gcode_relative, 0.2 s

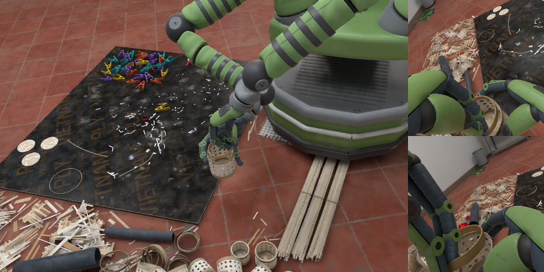R 605 -277 260, 84 19 -50, 21 -98 0, 87, tips 14 -10 145, 23 91 144, 5 92 144. L 590 -251 327, -4 13 -99, -38 92 14, 0, tips 16 -34 146, 23 -48 144, 6 -50 144. Camera 1305 38 1101, -64 -34 -69, -37 92 -11

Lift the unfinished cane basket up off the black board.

T1 G91 G1 X0.0 Y0.0 Z0.0 A0.0 B0.0 C0.0 S71.6
T2 G91 G1 X1.1 Y-0.7 Z-8.4 A-0.2 B-0.3 C0.0 S0.0
